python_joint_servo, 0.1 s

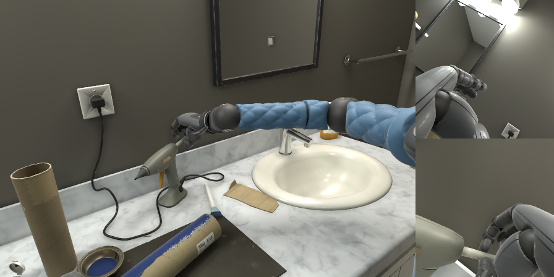R joints 53 77 -47 96 20 -55 73, 602 -607 169, 43 -28 -86, 68 -52 51, 0, tips 17 34 108, 25 54 109, 6 45 65, -13 42 58. L joints 40 25 -7 127 67 -47 62, 489 102 402, 8 -100 -3, -90 -6 -43, 96, tips 17 13 122, 29 -106 124, 6 -107 125, -18 -107 121. Torso joints 344. Camera 325 196 515, 21 -90 -37, -98 -21 -5
right.servo_j([0.927, 1.343, -0.820, 1.671, 0.354, -0.963, 1.266])
right.gripper.move(0.000)
right.move_thumb(0.017, 0.034, 0.108)
right.move_index(0.025, 0.054, 0.109)
right.move_middle(0.006, 0.045, 0.065)
right.move_ring(-0.013, 0.042, 0.058)
left.servo_j([0.697, 0.434, -0.116, 2.221, 1.173, -0.818, 1.080])
left.gripper.move(0.096)
left.move_thumb(0.017, 0.013, 0.122)
left.move_index(0.029, -0.106, 0.124)
left.move_middle(0.006, -0.107, 0.125)
left.move_ring(-0.018, -0.107, 0.121)
torso.move(0.344)

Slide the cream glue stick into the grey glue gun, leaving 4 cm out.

right.servo_j([0.927, 1.343, -0.819, 1.669, 0.355, -0.961, 1.265])
right.move_thumb(0.017, 0.033, 0.108)
right.move_index(0.025, 0.055, 0.109)
right.move_ring(-0.013, 0.041, 0.059)
